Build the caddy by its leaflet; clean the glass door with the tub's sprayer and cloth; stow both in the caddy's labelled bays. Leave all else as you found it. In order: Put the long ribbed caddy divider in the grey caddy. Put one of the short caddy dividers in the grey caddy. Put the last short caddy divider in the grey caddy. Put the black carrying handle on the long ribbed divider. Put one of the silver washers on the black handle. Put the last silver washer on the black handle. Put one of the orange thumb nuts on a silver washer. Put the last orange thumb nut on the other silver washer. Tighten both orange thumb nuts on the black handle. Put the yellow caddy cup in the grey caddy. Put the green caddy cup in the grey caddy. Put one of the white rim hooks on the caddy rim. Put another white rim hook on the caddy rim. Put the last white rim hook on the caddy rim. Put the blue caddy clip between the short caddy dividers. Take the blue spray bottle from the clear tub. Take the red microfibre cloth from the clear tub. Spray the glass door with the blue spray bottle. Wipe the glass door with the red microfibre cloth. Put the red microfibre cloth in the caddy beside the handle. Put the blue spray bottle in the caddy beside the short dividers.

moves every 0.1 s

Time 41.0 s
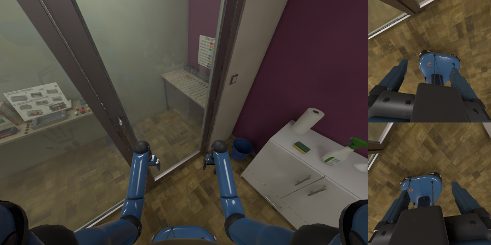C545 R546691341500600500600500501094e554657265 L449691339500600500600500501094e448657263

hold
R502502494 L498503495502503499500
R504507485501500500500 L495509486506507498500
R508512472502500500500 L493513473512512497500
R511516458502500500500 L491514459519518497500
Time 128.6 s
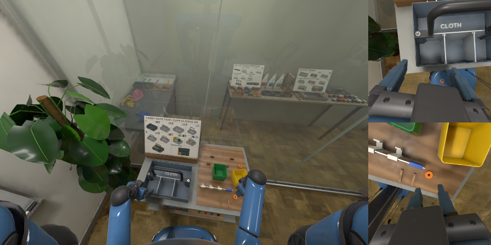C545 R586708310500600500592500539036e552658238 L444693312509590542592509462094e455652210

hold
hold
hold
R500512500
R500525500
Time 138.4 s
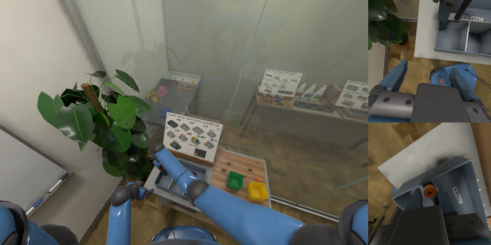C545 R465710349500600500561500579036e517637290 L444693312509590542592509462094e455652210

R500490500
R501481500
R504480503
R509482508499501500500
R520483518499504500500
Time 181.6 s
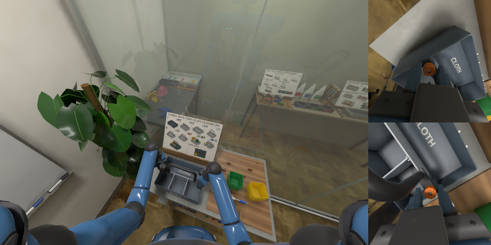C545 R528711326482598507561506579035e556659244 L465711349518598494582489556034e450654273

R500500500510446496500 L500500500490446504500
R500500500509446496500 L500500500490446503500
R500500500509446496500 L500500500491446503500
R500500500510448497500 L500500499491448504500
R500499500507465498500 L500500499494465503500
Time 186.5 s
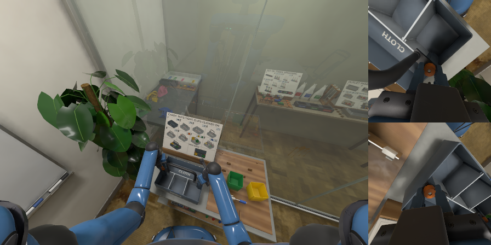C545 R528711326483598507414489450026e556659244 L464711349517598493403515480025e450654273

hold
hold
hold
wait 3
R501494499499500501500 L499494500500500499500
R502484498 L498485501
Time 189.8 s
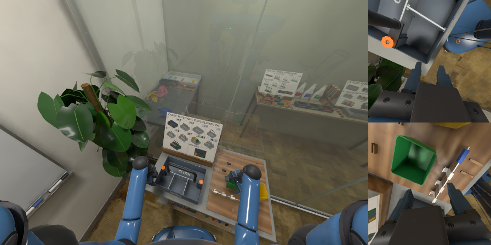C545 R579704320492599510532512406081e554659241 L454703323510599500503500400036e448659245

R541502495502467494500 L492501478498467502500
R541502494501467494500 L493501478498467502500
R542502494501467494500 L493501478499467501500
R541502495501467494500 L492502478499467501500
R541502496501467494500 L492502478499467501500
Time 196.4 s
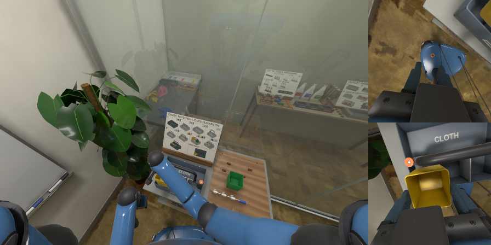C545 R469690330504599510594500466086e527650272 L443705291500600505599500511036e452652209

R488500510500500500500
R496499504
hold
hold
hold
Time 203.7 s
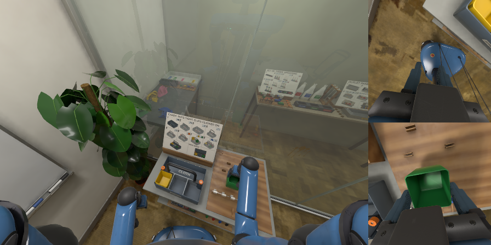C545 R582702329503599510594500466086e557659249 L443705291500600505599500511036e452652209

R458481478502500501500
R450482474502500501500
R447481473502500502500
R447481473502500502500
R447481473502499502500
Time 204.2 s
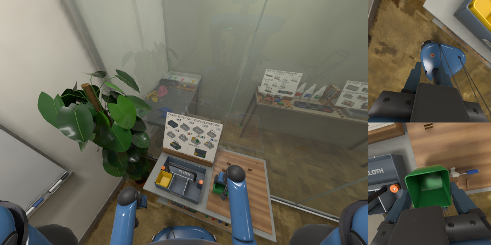C545 R555691315502599514594503466086e556658232 L443705291500600505599500511036e452652209

R447481473502499502500
R446482476502500502500
R444489485500500502500
R443497498498500501500
R451506513496500499500
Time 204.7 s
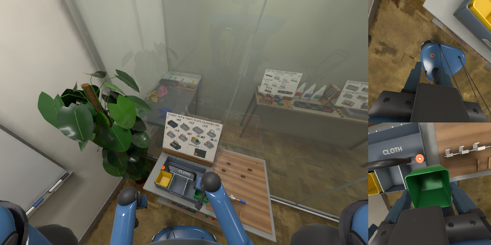C545 R525685307501599515594504466086e563658233 L443705292500600505599500511036e452652210

R462513523494500498500
R474513522495500499500
R485508515497500500500
R494503507
R499500501
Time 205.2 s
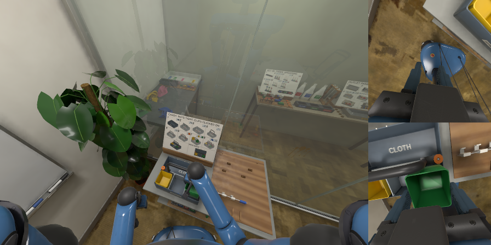C545 R516690315503600508594500466086e555659247 L443705291500600505599500511036e452652209

hold
hold
R500508500
R499516499
R500524499
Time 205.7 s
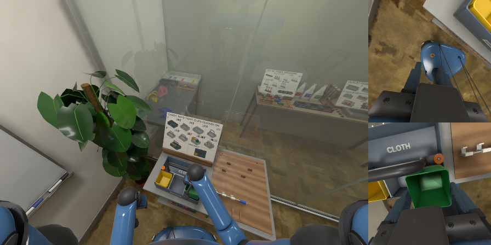C545 R516695315503600509594500466086e556659246 L443705291500600505599500511036e452652209

R501530499
R501532499
R500531499
R500525500
R500518500
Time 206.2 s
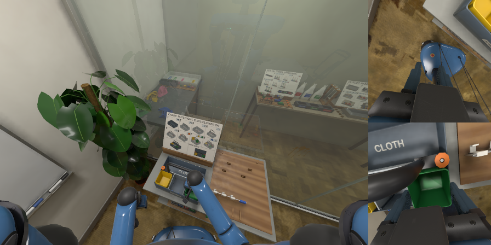C545 R516711315503600509594500466086e557659243 L443705291500600505599500511036e452652209

R500512500
R500508500
R500504500
hold
hold
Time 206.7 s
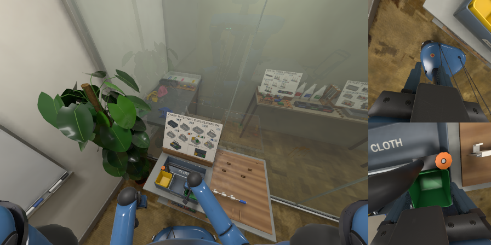C545 R516714315503600509594500466086e558659243 L443705291500600505599500511036e452652209

R500500500500499500510
hold
R500500500500500500500
hold
hold
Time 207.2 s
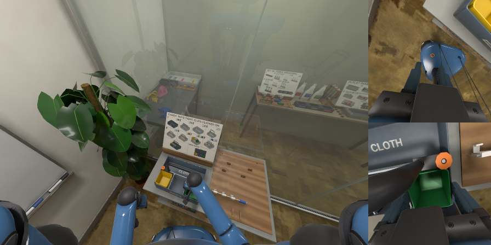C545 R516714315503600509594500467094e558659243 L443705291500600505599500511036e452652209

hold
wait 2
R500495500
R500487500
R502483500500497500500
R505485500500493500500
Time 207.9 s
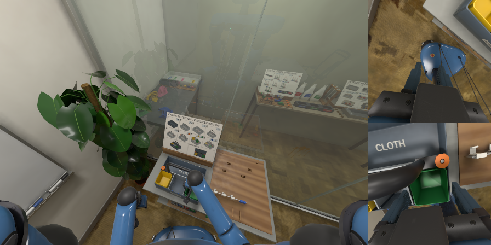C545 R516709315503600509595500470094e558659243 L443705291500600505599500511036e452652209

R512490500499485499500
R519493500498476499500
R518496500498478499500
R509498500499489499500
R502499500
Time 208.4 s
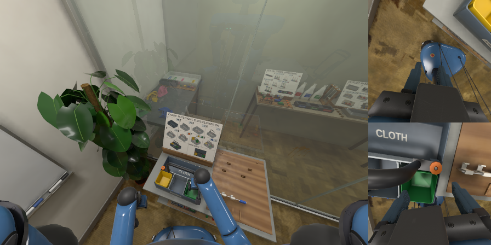C545 R523706315501600508600499499094e558659240 L443705291500600505599500511036e452652209

hold
hold
R511498500499486500460
R522495500499472500460
R527495500498468499460
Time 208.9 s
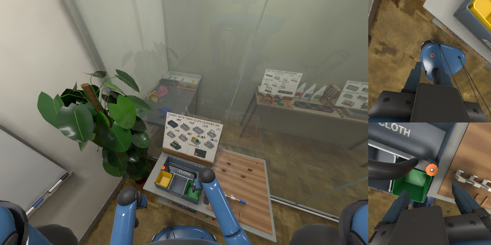C545 R529705315500600507597499526094e559658238 L443705291500600505599500511036e452652209

R527496500498468499500
R526497500498467499500
R525498500498467498460
R526499500498467498460
R526500500498468498472
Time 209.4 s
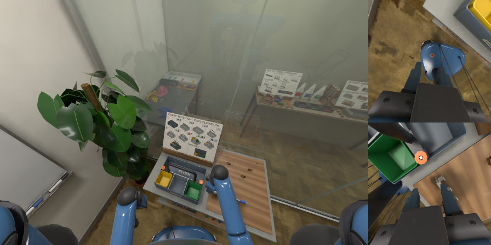C545 R544704315499600502563499577040e558658236 L443705291500600505599500511036e452652209

R523500500499471499500
R520499500499474499500
R515499500499481499500
R510500500499489499500
R504500500500495499500
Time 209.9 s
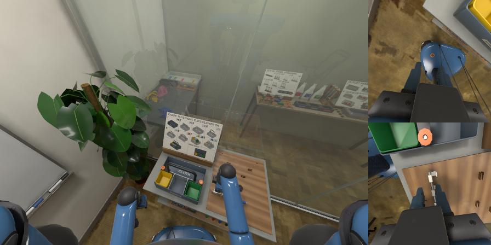C545 R552704315500600500532500595027e556658236 L443705291500600505599500511036e452652209

hold
hold
R500500500500500500500
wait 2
R500505500e500505500 L500505500e500505500
R500513500e500513500 L500513500e500513500
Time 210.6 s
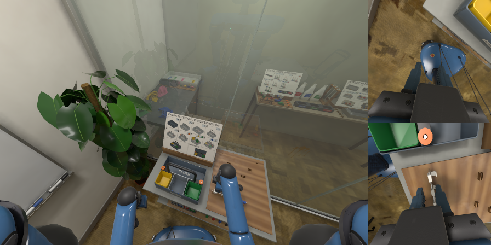C545 R552704315500600500531500595027e556658236 L443706291500600505599500511036e452652209

R500520499e500519500 L500520500e500519500
R500523500e500521499 L500524500e500521500
R500524500e500521500 L500524500e500521500
R500521500e500521500 L500520500e500521500
R500514500e500520501 L500513500e500520500
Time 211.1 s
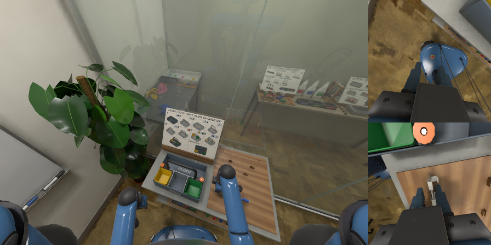C545 R552705315500600500531500595027e556658236 L443707291500600505599500511036e452652209

L500505500
L500501500
hold
hold
hold
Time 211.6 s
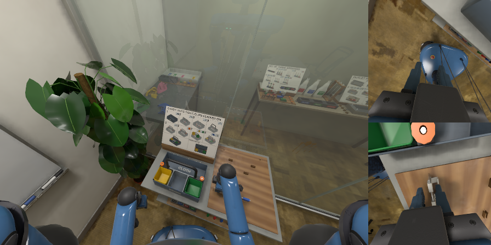C545 R552704315500600500531500595027e556658236 L443705291500600505599500511036e452652209

R501507500
R501514500
R501515500
R500513500
R500507500
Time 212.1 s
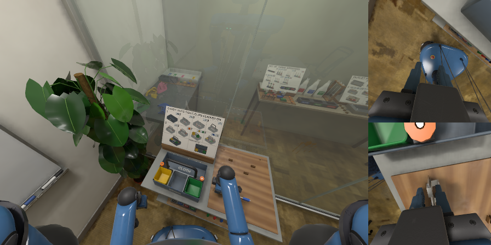C545 R552710315500600500531500595027e556658236 L443705291500600505599500511036e452652209

hold
hold
R500500500500500500474
hold
hold
hold
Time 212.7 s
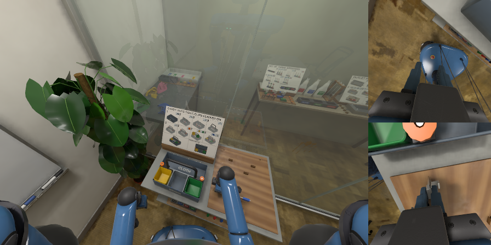C545 R553710315500600500531500595010e556658236 L443705291500600505599500511036e452652209

hold
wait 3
R500498500
R500490500
R500481500
R497478502
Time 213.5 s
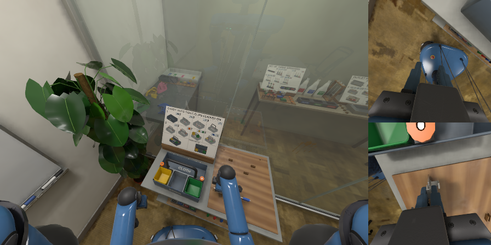C545 R552706315500600500531500595010e556658236 L443705291500600505599500511036e452652209

R493479506501500500500
R484478514504500501500
R474475522506500502500
R467473529507500502500
R462472533507500502500
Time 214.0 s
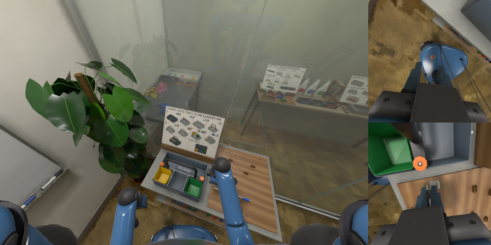C545 R542693325498600509532492595010e556659245 L443705291500600505599500511036e452652209

R458476535505500502500
R457483536503501502500
R456491536500501501500
R456497536497500500500
R456500536496500499500
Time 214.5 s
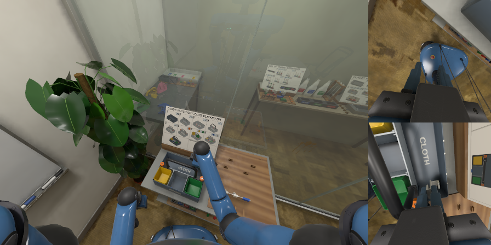C545 R518685344497599511533490594010e547655268 L443705291500600505599500511036e452652209

R455501537496500499500
R455501536496500499500
R456501535496501499500
R460501532496501500500
R466502528497500500500
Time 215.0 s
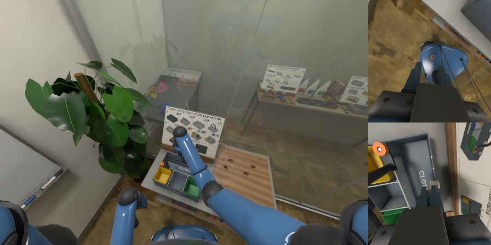C545 R493686363500600502533498594010e531642292 L443705291500600505599500511036e452652209

R475504521498500500500
R484507514499500500500
R493511507
R499512502
R501508500
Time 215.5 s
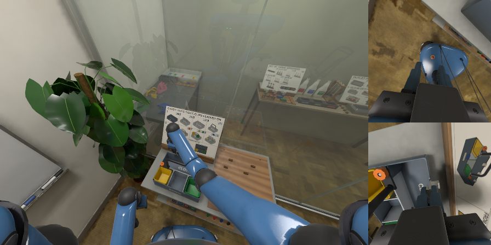C545 R485690369500600500533500594010e525634300 L443705291500600505599500511036e452652209

hold
hold
hold
R501502500
R502503500
R502502500
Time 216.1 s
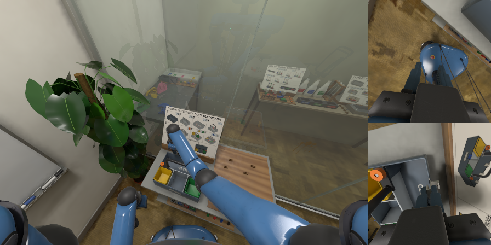C545 R486691370500600500533500594010e525634300 L443705291500600505599500511036e452652209

R501502500
R500507500
R500511500
R500512500
R500512500
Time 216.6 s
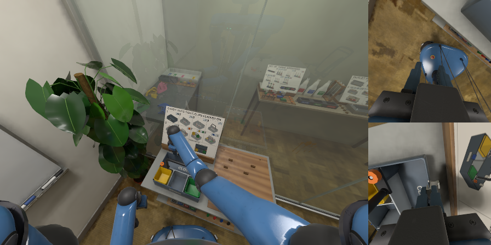C545 R486696370500600500533500594010e525634300 L443705291500600505599500511036e452652209

R500510500
R500509500
R500510500
R500511500
R500510500
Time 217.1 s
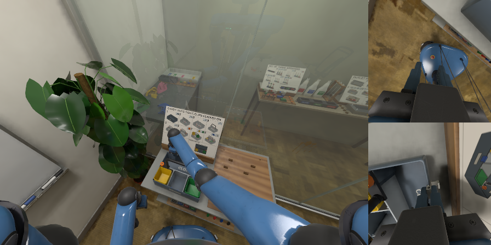C545 R486702370500600500533500594010e525633301 L443705291500600505599500511036e452652209

R500508500
R501510500
R501512500 L500500501
R501512500
hold
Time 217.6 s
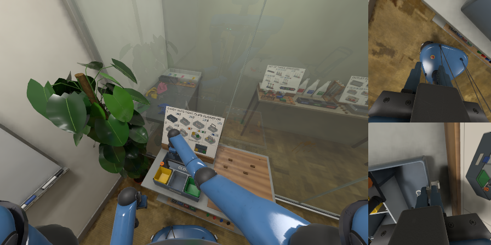C545 R485703371500600501533499594010e524633303 L443705292500600505599500511036e452652210

R501509500
R501505500
R501502500
R501500500
hold
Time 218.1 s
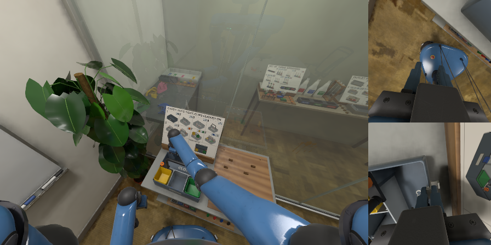C545 R486702370500600500533500594010e525633301 L443705291500600505599500511036e452652209

hold
R500500500500500500516
hold
hold
hold
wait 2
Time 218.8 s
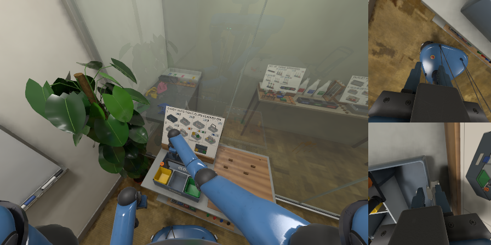C545 R486702370500600500533500594026e525633300 L443705291500600505599500511036e452652209

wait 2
R500498500
R500490500
R501482499
R503481498
R508485496
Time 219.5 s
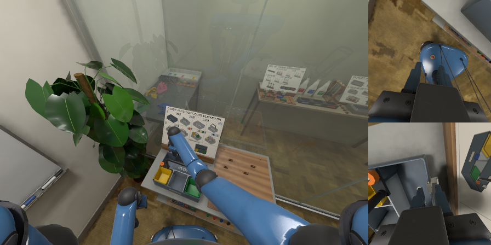C545 R486696369500600500533500594026e526635299 L443705291500600505599500511036e452652209

R520491490
R532496484
R543499478501500500500
R550499475
R554499473501500500500
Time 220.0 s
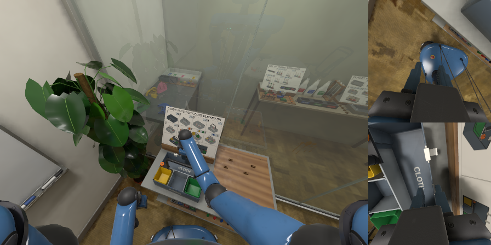C545 R505693360500600502533499594026e537647287 L443705291500600505599500511036e452652209

R553498473
R551500471500499500500
R550502469
R548506466
R545509462
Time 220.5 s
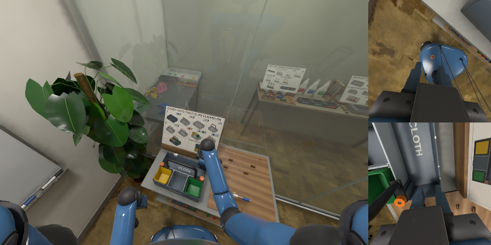C545 R533694344499600503532498595026e551656267 L443705291500600505599500511036e452652209

R543511459
R541512458499500499500
R540513458
R538514459498499499500
R534513462
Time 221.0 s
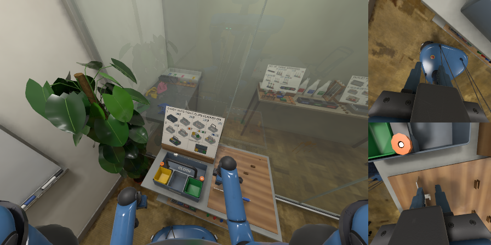C545 R555700322499600501532499595026e556659243 L443705291500600505599500511036e452652209

R530510468
R522507477499500499500
R513505486
R506503494
hold
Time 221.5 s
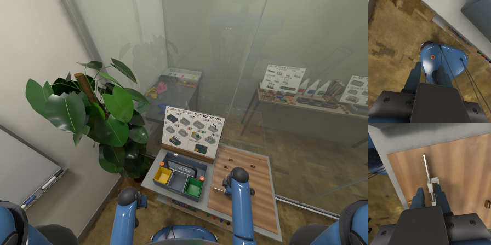C545 R565704311500600500531500595026e554658233 L443705291500600505599500511036e452652209

hold
hold
R501507500
R502514500
R501515500
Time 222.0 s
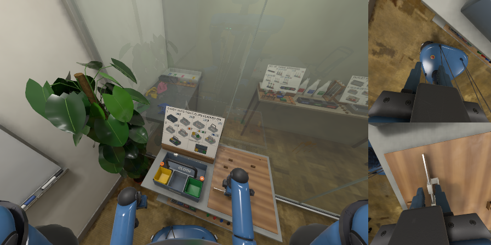C545 R566707311500600500531500595026e554658233 L443705291500600505599500511036e452652209

R500512500
R500507500
R500502500
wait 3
R500500500500500500474
hold
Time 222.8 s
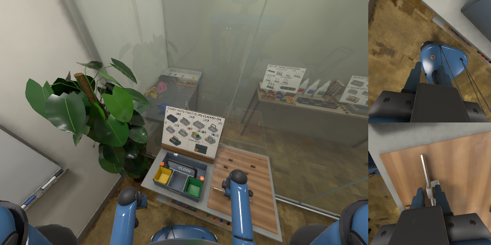C545 R566710311500600500531500595026e554658232 L443705291500600505599500511036e452652209

hold
hold
hold
hold
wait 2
R500498500
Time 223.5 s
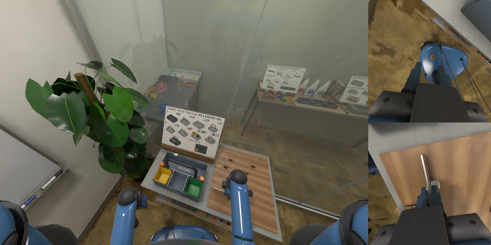C545 R566710311500600500531500595010e554658232 L443705291500600505599500511036e452652209

R500489500
R499480501
R497479502
R493482506500500500500
R482484517502500500500
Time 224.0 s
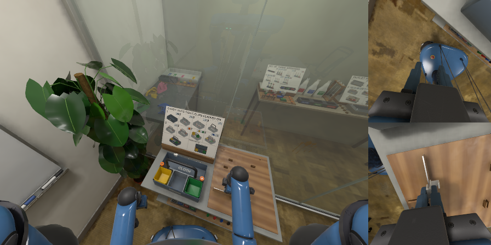C545 R564702312500600500531500595010e554658234 L443705291500600505599500511036e452652209

R471485527503500501500
R463483534503500501500
R458482538504501501500
R456483539504501502500
R455484539503500502500
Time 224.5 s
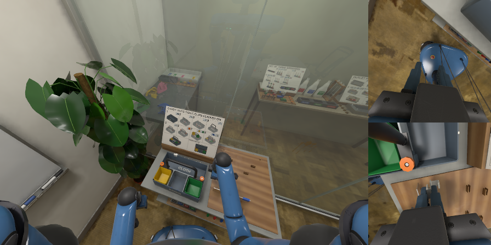C545 R544693330499600507532494594010e555659251 L443705291500600505599500511036e452652209

R455486539501500501500
R455489539499501500500
R455492540498501500500
R456494539497500500500
R459496536497500500500
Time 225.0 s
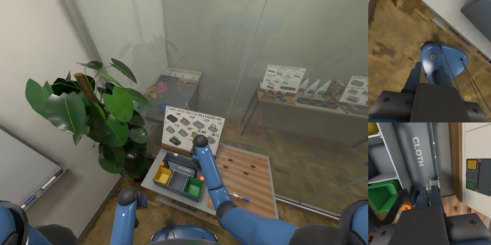C545 R519687351500600504533496594010e545652277 L443705291500600505599500511036e452652209

R464497531497501500500
R473500523498501500500
R482503516499500500500
R492509508
R498512502
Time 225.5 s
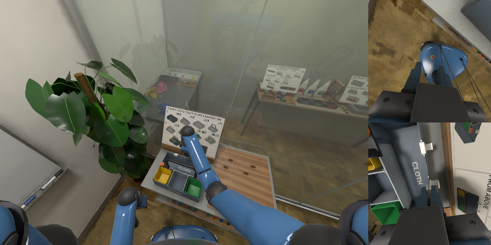C545 R506689363500600500533500594010e537645290 L443705291500600505599500511036e452652209

R501509500
hold
hold
hold
R500501499
R501503499
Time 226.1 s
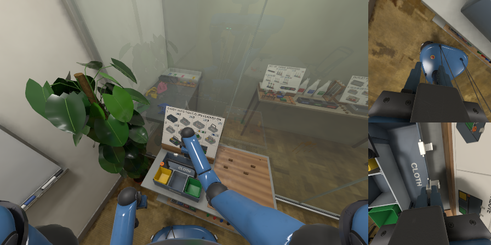C545 R506691363500600500533500594010e537645290 L443705291500600505599500511036e452652209

R501507500
R501511500
R500513500
R500513500
R500511500
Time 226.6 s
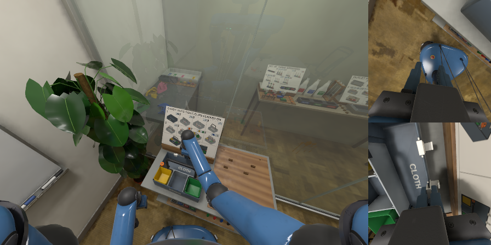C545 R506697363500600500533500594010e537645289 L443705291500600505599500511036e452652209

R500510500
R500510500
R501512500
R501511501
R500509501
